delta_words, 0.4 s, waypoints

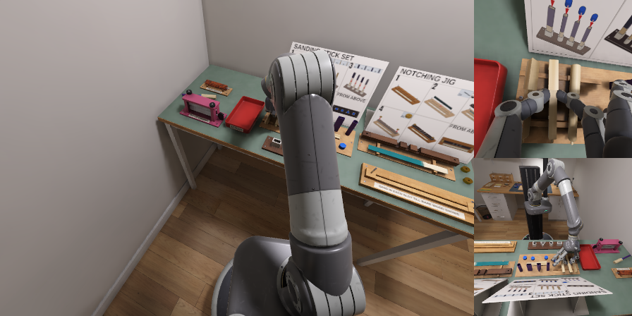R 214 686 751, 27 88 40, 92 -11 -38, 7, tips 0 -16 175, 30 113 167, 0 14 177, -30 113 167. Base. Camera 715, 0 82 58, 100 0 0

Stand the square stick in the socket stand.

R up 21 near 1 tipnear 1 close 7t500527486i500497502m500459475r500497502 B500500500
